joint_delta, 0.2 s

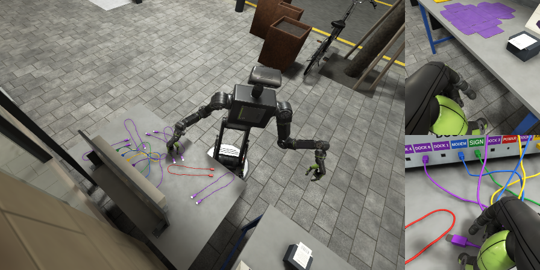R joints -25 16 47 119 41 -59 39, 327 -494 48, 52 32 -79, 52 -85 0, 18, tips 15 24 124, 15 70 125, 6 44 74, -10 40 66, -21 39 60. L joints 8 20 49 122 41 -98 28, 395 453 179, 39 -45 -80, -75 -67 1, 18, tips 15 -23 124, 15 -70 125, 6 -43 74, -10 -41 66, -22 -39 60. Torso joints 458. Base. Camera 984 -277 1310, -57 -2 -82, -15 99 8

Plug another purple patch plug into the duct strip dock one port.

R523508484474486506500495t500504500i499497500m500500500l500500500 L500500500500500500500501t500500500i500500500m500500500r500500500l501500499 B500500500
